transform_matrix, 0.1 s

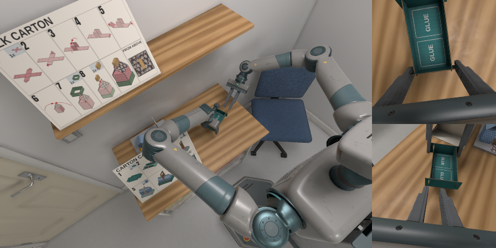R 625 -128 110, -24 69 -69, 94 33 0, 25. L 582 50 78, 6 -16 -99, -94 -35 0, 93. Base. Camera 182 366 1100, 44 -18 -88, -56 -82 -11
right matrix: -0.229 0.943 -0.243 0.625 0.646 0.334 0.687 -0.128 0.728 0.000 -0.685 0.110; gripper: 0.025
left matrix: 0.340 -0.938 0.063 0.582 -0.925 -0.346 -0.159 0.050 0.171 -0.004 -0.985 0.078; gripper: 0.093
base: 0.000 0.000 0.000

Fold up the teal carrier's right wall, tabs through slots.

right matrix: -0.229 0.942 -0.245 0.601 0.645 0.336 0.687 -0.133 0.729 -0.001 -0.684 0.114
left matrix: 0.372 -0.926 0.068 0.634 -0.911 -0.378 -0.164 0.045 0.178 -0.001 -0.984 0.063; gripper: 0.083
